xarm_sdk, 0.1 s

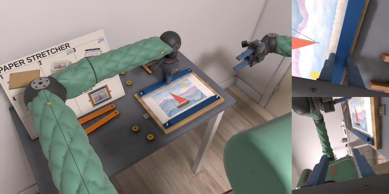R 590 -476 939, -11 99 -9, 1 -9 -100, 50. L 719 -203 844, 0 0 -100, 99 10 0, 23. Base. Camera 70 242 1640, 57 -30 -76, -46 -89 1
right.set_servo_cartesian([590.5, -475.8, 939.0, -95.2, 0.1, 6.2])
right.set_gripper_position(386)
left.set_servo_cartesian([718.9, -202.6, 843.8, -179.9, -0.1, 96.0])
left.set_gripper_position(180)
base.move(0.0, 0.0, 0.0)

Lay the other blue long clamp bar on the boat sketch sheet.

right.set_servo_cartesian([590.6, -476.0, 938.8, -95.1, 0.1, 6.2])
left.set_servo_cartesian([719.9, -203.4, 837.2, -180.0, -0.1, 96.1])
left.set_gripper_position(0)
